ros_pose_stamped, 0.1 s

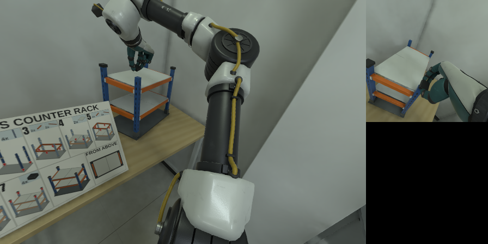R 419 -668 392, 20 -26 -95, -17 -96 23, 22, tips 15 28 124, 23 64 125, 6 64 125, -10 40 58, -21 38 54. Base. Head -76 29. Camera 112 -94 555, 10 -84 -53, -95 -24 19
pose: {position: {x: 0.4191, y: -0.6679, z: 0.3919}, orientation: {x: 0.983, y: -0.075, z: 0.109, w: 0.123}}
gripper: {position: 0.0215}
thumb: {thumb_x: 0.0149, thumb_y: 0.0279, thumb_z: 0.1237}
index: {index_x: 0.0234, index_y: 0.0643, index_z: 0.1252}
middle: {middle_x: 0.0060, middle_y: 0.0645, middle_z: 0.1251}
ring: {ring_x: -0.0098, ring_y: 0.0405, ring_z: 0.0585}
little: {little_x: -0.0206, little_y: 0.0378, little_z: 0.0543}
base: {forward: 0.0000, left: 0.0000, turn_left: 0.000}
head: {pan: -1.334, tilt: 0.513}

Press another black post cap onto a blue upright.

pose: {position: {x: 0.4143, y: -0.6769, z: 0.3771}, orientation: {x: 0.982, y: -0.084, z: 0.109, w: 0.128}}
gripper: {position: 0.0068}
thumb: {thumb_x: 0.0171, thumb_y: 0.0459, thumb_z: 0.1180}
index: {index_x: 0.0228, index_y: 0.0545, index_z: 0.1224}
middle: {middle_x: 0.0060, middle_y: 0.0546, middle_z: 0.1210}
ring: {ring_x: -0.0101, ring_y: 0.0402, ring_z: 0.0583}
little: {little_x: -0.0200, little_y: 0.0377, little_z: 0.0546}
